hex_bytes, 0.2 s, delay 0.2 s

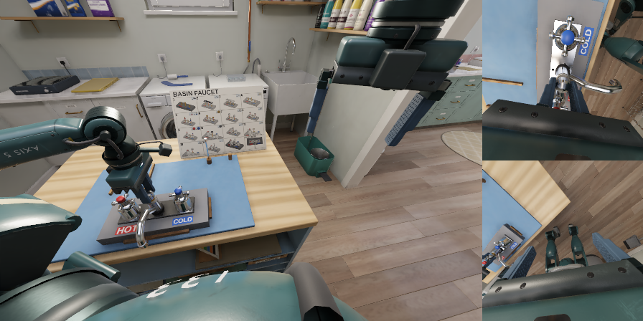R 180 136 232, 0 100 0, 94 0 -33, 110. L -256 360 273, 0 100 0, 10 0 -99, 26. Base. Camera 493, 0 66 76, 100 0 0

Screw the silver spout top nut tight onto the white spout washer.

800800800800800800000800800800800800800DAB800800800
